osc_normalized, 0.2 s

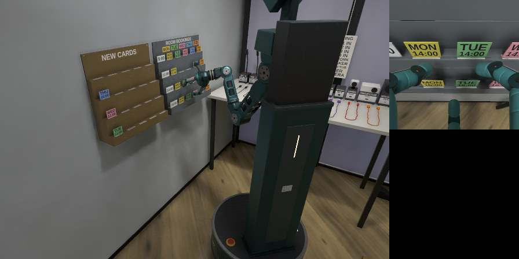R 510 299 934, 58 58 -57, 41 -81 -41, 68, tips 0 -42 152, 37 21 152, -36 21 152. Base. Camera -862 534 1367, 87 -17 -46, -19 -98 -1

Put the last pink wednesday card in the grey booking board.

[-0.216, 0.216, -0.001, 0.000, 0.000, 0.000, 0.07, 0.000, 0.000, 0.000, 0.000, 0.000, 0.000, 0.000, 0.000, 0.000, 0.000, 0.000, 0.000]
